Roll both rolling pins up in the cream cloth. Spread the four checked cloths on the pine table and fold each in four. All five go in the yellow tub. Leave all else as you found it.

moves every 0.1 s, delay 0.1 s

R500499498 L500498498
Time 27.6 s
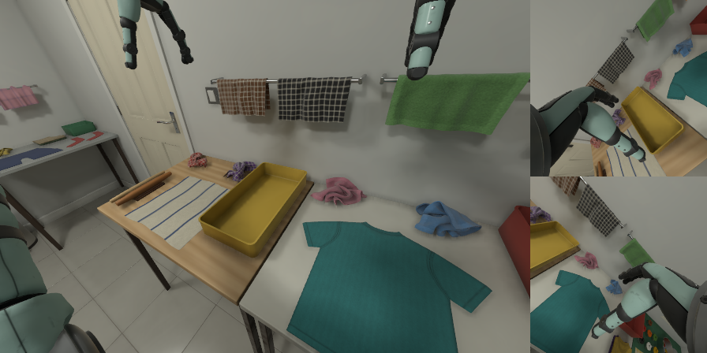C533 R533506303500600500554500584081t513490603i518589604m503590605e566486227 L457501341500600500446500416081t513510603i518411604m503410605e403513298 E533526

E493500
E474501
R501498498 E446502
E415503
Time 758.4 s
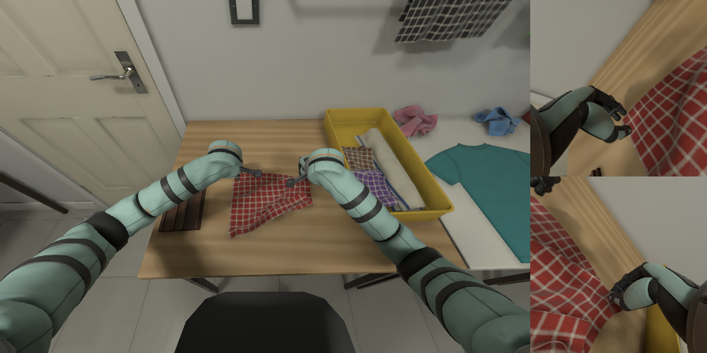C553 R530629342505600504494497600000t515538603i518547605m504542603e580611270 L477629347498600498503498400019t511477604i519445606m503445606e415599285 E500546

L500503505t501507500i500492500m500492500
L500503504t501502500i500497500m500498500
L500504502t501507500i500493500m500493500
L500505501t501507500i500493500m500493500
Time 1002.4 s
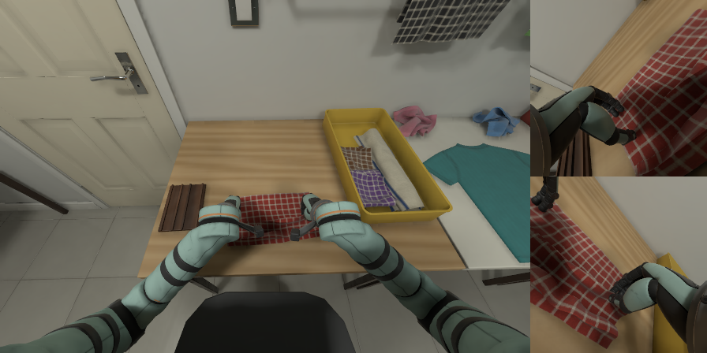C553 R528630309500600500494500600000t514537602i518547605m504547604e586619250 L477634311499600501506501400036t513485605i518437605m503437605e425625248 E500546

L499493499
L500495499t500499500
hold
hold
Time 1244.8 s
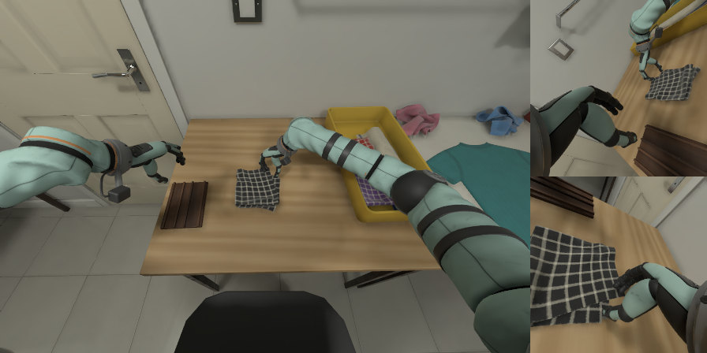C554 R503634352503598478422516560034t512516604i518563605m504563605e574582297 L442594322509599514449517415044t513489605i518433605m503432605e367560253 E500546

hold
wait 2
R501500499
R501501499
R501501498
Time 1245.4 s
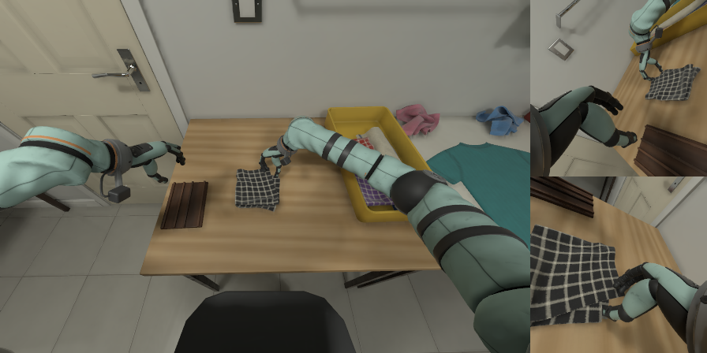C554 R504635352503598478422516560034t512516604i518563605m504563605e573583297 L442594322509599515449517415044t513489605i518433605m503432605e367560253 E500546

hold
hold
R502500498
R504500497
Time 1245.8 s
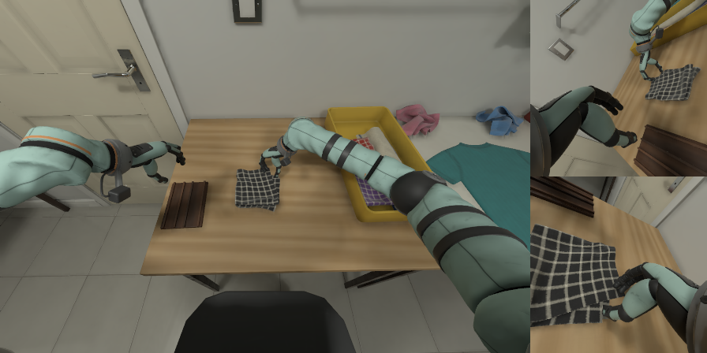C554 R503635352502598479422515560034t512516604i518563605m504562605e574583297 L442594322509599515449517415044t513489605i518433605m503432605e367560253 E500546

R506500496m499502501
R506500496
R506500496
R506501496
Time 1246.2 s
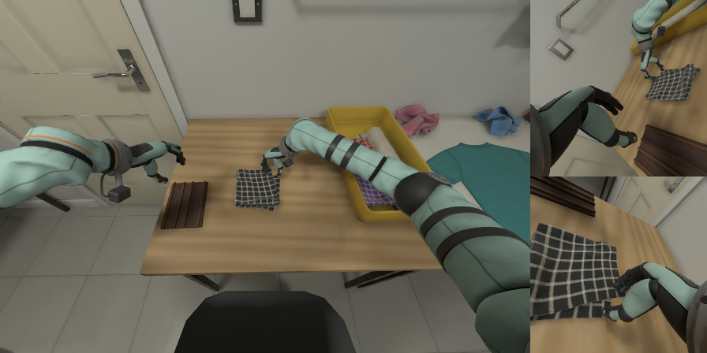C554 R505635351502598479422515560035t512516604i518563605m503563605e575583297 L442594322509599515449517415044t513489605i518433605m503432605e367560253 E500546

R506500496m500501501
R507500495
R506500495
R506500496
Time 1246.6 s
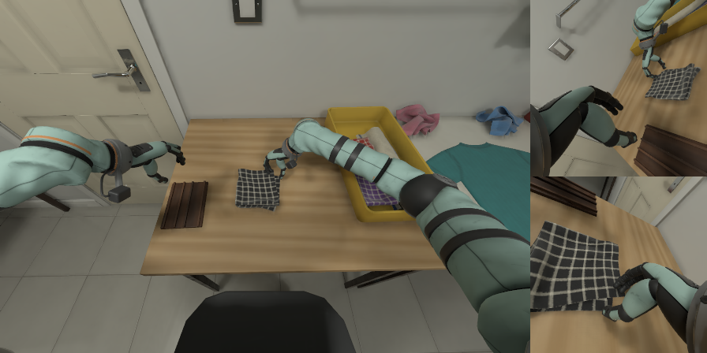C554 R507635349502598479422515560035t512516604i518563605m503564605e578583296 L442594322509599515449517415044t513489605i518433605m503432605e367560253 E500546

R506500496
R506499496
R506500496
R506500496m501500501
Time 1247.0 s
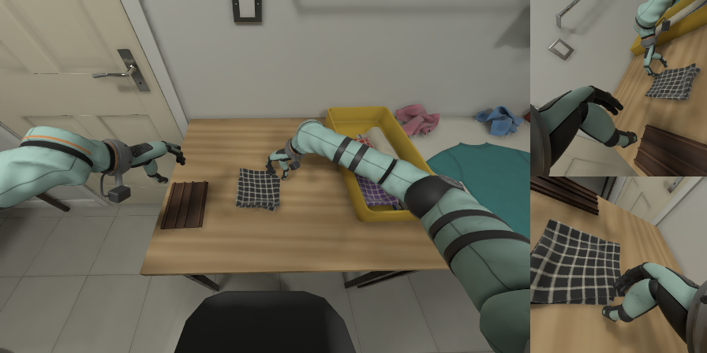C554 R509634348502598479422515560035t512516604i518563605m503564606e580583295 L442594322509599514449517415044t513489605i518433605m503432605e367560253 E500546

R506499496
R506500496
R505500496
Rm499500500
